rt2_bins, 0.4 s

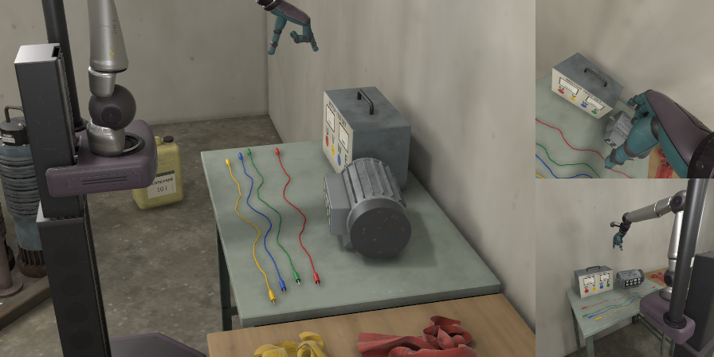R 538 66 442, 0 0 -100, 100 0 0, 71, tips 15 -12 123, 16 105 124, 6 43 79, -10 40 71, -21 38 66. Base. Camera 140 -1697 1010, 16 87 -46, 98 -19 -2

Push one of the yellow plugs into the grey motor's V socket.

0 128 123 124 129 130 121 115 128 139 129 128 118 129 128 128 124 128 129 125 129 128 126 128 128 128
